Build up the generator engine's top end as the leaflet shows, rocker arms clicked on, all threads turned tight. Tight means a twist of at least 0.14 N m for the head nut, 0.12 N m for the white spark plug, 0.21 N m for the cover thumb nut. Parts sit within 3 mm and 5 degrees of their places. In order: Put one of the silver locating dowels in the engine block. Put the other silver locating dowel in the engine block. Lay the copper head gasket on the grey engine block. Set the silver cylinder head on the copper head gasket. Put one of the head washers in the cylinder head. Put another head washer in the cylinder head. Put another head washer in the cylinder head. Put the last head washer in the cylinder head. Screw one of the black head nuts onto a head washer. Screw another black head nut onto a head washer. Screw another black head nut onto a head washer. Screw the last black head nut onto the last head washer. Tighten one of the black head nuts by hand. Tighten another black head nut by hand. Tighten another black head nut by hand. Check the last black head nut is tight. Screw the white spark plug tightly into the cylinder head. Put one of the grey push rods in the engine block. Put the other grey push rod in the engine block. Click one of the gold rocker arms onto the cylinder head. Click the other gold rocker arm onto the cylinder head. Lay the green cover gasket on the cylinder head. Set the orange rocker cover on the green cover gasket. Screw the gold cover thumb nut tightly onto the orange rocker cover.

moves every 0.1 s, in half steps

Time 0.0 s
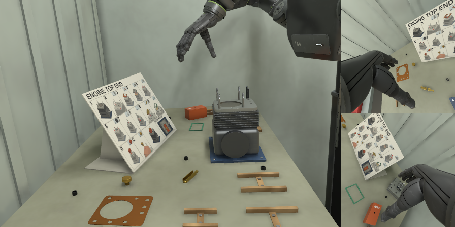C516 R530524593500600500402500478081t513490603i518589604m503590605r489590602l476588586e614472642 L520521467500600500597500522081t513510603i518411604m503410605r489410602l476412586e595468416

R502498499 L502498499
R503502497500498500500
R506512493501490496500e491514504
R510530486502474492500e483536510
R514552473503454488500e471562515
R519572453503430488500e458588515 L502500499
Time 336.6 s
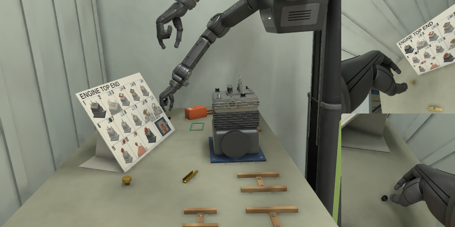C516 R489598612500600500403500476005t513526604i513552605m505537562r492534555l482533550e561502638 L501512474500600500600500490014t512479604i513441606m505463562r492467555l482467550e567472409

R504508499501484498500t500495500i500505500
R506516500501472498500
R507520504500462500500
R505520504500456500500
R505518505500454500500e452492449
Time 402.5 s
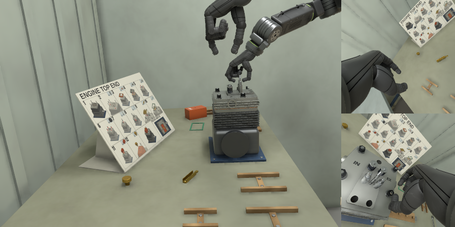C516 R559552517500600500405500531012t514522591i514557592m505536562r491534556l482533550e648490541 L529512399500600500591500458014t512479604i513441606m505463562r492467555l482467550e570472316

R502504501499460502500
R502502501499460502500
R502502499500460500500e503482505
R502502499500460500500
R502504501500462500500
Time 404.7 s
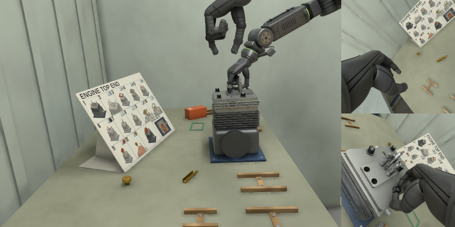C516 R559559517500600500405500470006t514526591i515553592m505536562r491534556l482533550e648487541 L529512399500600500591500458014t512479604i513441606m505463562r492467555l482467550e570472316

Ri501494500
Rt500501500i501494500
Rt500502500i500500499
Rt501509495i502489493m500500499r500500499l501500499
Rt503519487i505480484m500500497r500500497l501500498
Rt505525480i507474477
Rt504525481m500500497l501500498
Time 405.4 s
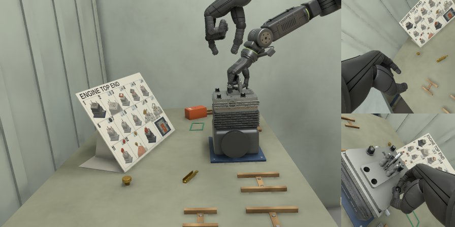C516 R559559517500600500405500470002t514528590i515549592m505537560r492534553l482533548e648487541 L529512399500600500591500458014t512479604i513441606m505463562r492467555l482467550e570472316

Rt505527480i507473477m500500497r500500498l501500498
Rr500500498
Ri507473476m500500497r500500498l500500498
hold
Rm500500498r500500498l500500498
Rm500500498r500500498
R502500499500502500500
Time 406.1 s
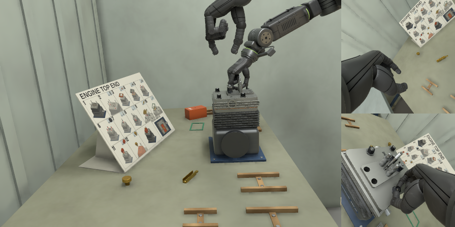C516 R559559517500600500405500470002t514529591i515550592m505537555r492533550l482533545e648487541 L529512399500600500591500458014t512479604i513441606m505463562r492467555l482467550e570472316

R502500501500514500500
R502500501500528500500m500501499r500501499l500501499
R503500503500540500500
R503500503500546500500e502508499
R503500505500548500500
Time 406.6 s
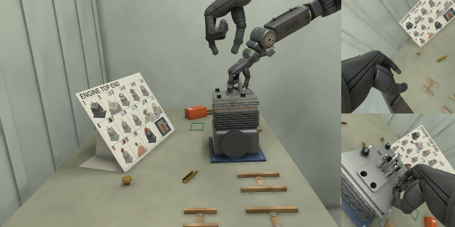C516 R559559517500600500401500487002t513529591i516550592m505538553r492534548l482534544e649488541 L529512399500600500591500458014t512479604i513441606m505463562r492467555l482467550e570472316

R503500505500550500500r500501499l500501499
R504500507500550500500
R504500507500550500500
R506500510500550500500
R506500510500552500500i506472475r499501499
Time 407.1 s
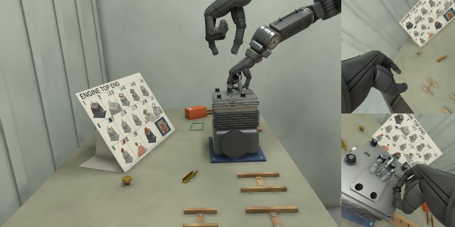C516 R559559517500600500402500520002t511529591i516550593m505538553r492535548l482535543e649491540 L529512399500600500591500458014t512479604i513441606m505463562r492467555l482467550e570472316

R507500510500552500500
R507500512500552500500e483510493
R509500513500552500500
R511500513500548500500
R511500513500536500500
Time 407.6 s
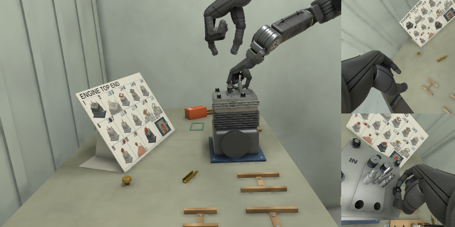C516 R559559517499600500414499551002t510529591i517550593m505538553r491536547l482535543e646494539 L528512399500600500591500458014t512479604i513441606m505463562r492467555l482467550e569472316

Rt510526478
hold
hold
R511500513501504498500t509525479
hold
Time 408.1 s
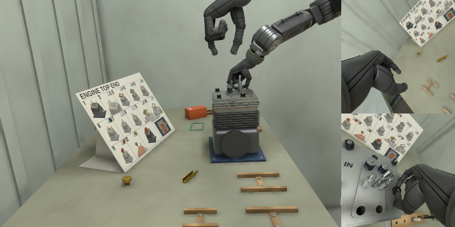C516 R559559517499600500418499558002t510529591i517550593m505538553r491536547l482535543e645495538 L528512399500600500591500458014t512479604i513441606m505463562r492467555l482467550e569472316

hold
R506500508501480498500t507521485i502476482
R503500503500460500500t502508496i500491495
R501500502500460500500t500499500i500501500
Rt499499500i500502500
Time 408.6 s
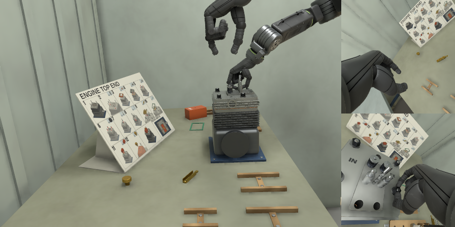C516 R559559517500600500411500546002t510529591i516550593m505538553r491536547l482535543e647494539 L529512399500600500591500458014t512479604i513441606m505463562r492467555l482467550e569472316

Rt499497500i500503500
Ri500503500
Rt501494500i500505500m500500501r500499501l500500501
Rt503496500i499503499m500499505r500498503
Rt504498500m500499506r500499505l500499503
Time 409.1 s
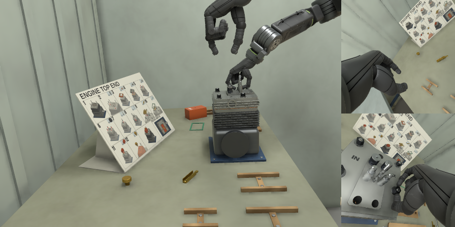C516 R559559517500600500409500541011t511523591i516556593m505537555r491535548l481535543e647494539 L529512399500600500591500458014t512479604i513441606m505463562r492467555l482467550e570472316

Ri498499499m500499506l501498505
R502490501t502499500i499501500m500500504r500500502
R502474499i499501500m500500503r500500502l500500503
R502448499l500500501
R502422499r500500502l500500501
